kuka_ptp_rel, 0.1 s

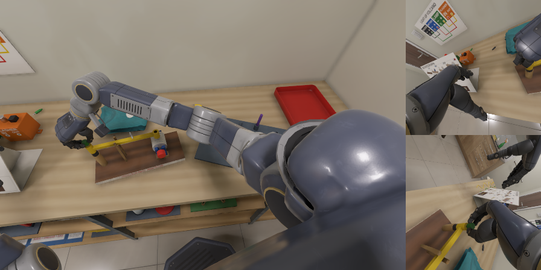R joints 1 64 -51 58 64 -68 -53, 599 84 179, 27 -1 -96, 4 100 0, 10, tips 16 34 124, 23 57 125, 6 60 125, -10 43 56, -22 42 51. L joints 11 47 -1 93 7 -104 -6, 572 265 259, 0 0 -100, -100 0 0, 96, tips 15 12 123, 21 -106 124, 4 -106 125, -13 -107 122, -28 -104 102. Torso joints 622. Base. Camera 95 -42 675, 49 -34 -80, -57 -82 0

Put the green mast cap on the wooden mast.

R: PTP_REL {A1 -0.04, A2 0.04, A3 0.03, A4 -0.12, A5 0.03, A6 0.02, A7 -0.08}
R: GRIP(0.0)
R: SET_thumb({thumb_x -0.1, thumb_y -2.1, thumb_z 0.9})
R: SET_index({index_x 0.4, index_y 1.5, index_z 0.1})
R: SET_middle({middle_x 0.1, middle_y 1.3, middle_z 0.7})
